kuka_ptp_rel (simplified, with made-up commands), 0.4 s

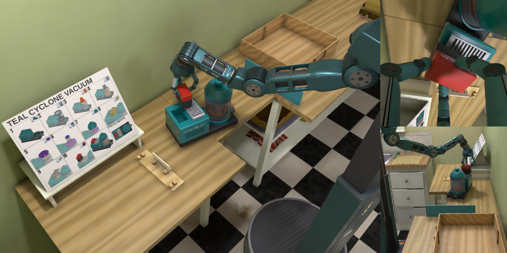R joints -40 59 54 -28 -84 -137, 587 352 1078, 0 0 -100, -99 13 0, 45, tips 0 -30 152, 26 15 152, -29 17 152. Torso joints 752. Base. Camera -372 908 2096, 56 -35 -75, -53 -85 0

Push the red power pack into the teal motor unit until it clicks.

PTP_REL {A1 -5.15, A2 -0.84, A3 0.18, A4 -0.70, A5 0.46, A6 1.28}
GRIP(31.0)
SET_middle({middle_x 1.0, middle_y 0.0, middle_z -0.1})
